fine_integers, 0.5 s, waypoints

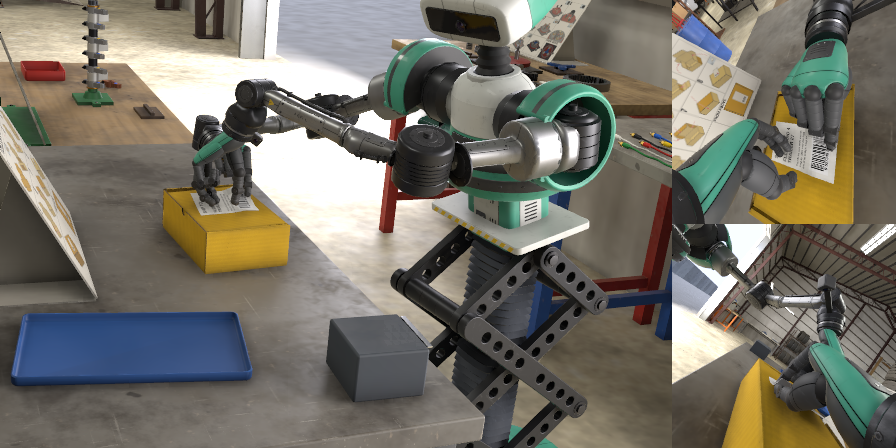R 490 -190 99, 7 72 -69, 7 69 72, 0, tips 17 42 123, 17 53 126, 6 45 64, -10 43 57, -21 42 52. L 554 -149 105, -12 17 -98, -59 78 21, 29, tips 14 -25 124, 23 -69 125, 6 -69 125, -10 -40 66, -21 -39 60. Base. Camera 1296 1407 688, -51 -79 -34, -86 51 9
48955,-18984,9858,1432,28482,12178,0,1667,4181,12331,1686,5300,12551,636,4464,6388,-1030,4262,5712,-2142,4166,5189,55404,-14902,10544,9721,-29029,-3057,2913,1441,-2486,12398,2326,-6903,12530,600,-6896,12491,-972,-4027,6610,-2120,-3947,6002,0,0,0

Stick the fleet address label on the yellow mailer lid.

48945,-18990,9878,1429,28479,12176,0,1860,4687,12160,1759,4769,12367,636,4459,6392,-1040,4268,5698,-2095,4164,5203,55422,-14727,8673,9598,-29079,-3061,2969,1453,-2465,12401,2400,-6979,12537,598,-6909,12496,-979,-3971,6581,-2096,-3946,6011,1,4,0
